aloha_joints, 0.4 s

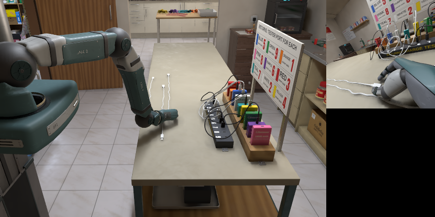R joints -57 85 82 -56 73, 400 587 15, -11 89 -45, 99 12 0, 12, tips 15 28 124, 15 66 125, 6 44 75. Torso joints 800. Base. Camera 473 -588 639, -8 89 -45, 100 8 -1
[-0.992, 1.492, 1.423, -0.977, 1.275, 0.12, 0.015, 0.028, 0.124, 0.015, 0.066, 0.125, 0.006, 0.044, 0.075, 0.800, 0.000, 0.000, 0.000]

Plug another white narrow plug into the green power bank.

[-0.999, 1.523, 1.367, -0.950, 1.275, 0.11, 0.015, 0.029, 0.124, 0.015, 0.064, 0.125, 0.006, 0.044, 0.075, 0.800, 0.000, 0.000, 0.000]
